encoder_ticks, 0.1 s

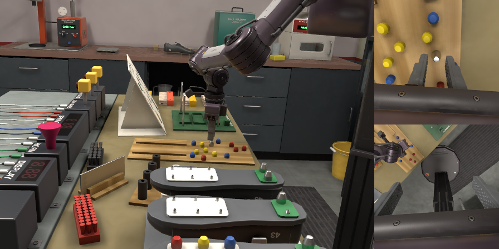R joints 148 11 -101 98 -84 55 174, 376 23 589, 0 0 -100, 0 -100 0, 110. L joints 20 44 -48 95 -74 -46 142, 378 225 48, 0 0 -100, 43 -90 0, 27. Torso joints 938. Base. Camera -238 1269 487, 54 -78 -32, -81 -58 5
3728,2175,903,3160,1093,2679,4032,110,2276,2543,1503,3134,1202,1530,3666,27,938,0,0,2048

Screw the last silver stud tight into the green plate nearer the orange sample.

3728,2175,903,3160,1093,2679,4032,110,2268,2536,1494,3112,1239,1527,3633,27,938,0,0,2048
